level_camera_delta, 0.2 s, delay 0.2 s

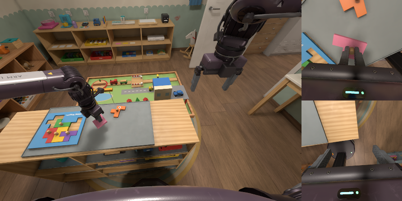R 214 286 311, 0 100 0, 100 0 4, 110. L -292 536 331, 0 100 0, 84 0 -55, 13. Base. Camera 624, -1 76 65, 100 1 0

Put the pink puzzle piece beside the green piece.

R499500500 L384500497500557501487 B500500500
